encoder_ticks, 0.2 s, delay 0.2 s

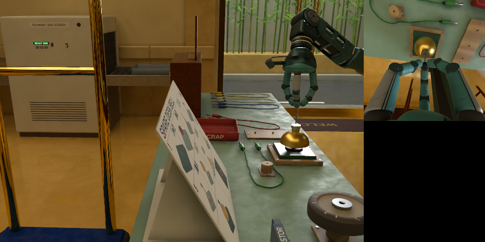R joints 47 24 103 36 -102 135, 419 -270 1061, -1 3 -100, -97 -24 0, 13, tips 0 -13 152, 13 8 152, -13 8 152. Torso joints 830. Base. Camera 1453 106 1323, -75 -59 -29, -62 78 0
2586,2316,3214,2459,882,3589,13,0,-13,152,13,8,152,-13,8,152,830,0,0,2048

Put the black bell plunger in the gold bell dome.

2586,2309,3205,2457,896,3579,0,0,-5,149,3,1,147,-3,2,146,830,0,0,2048
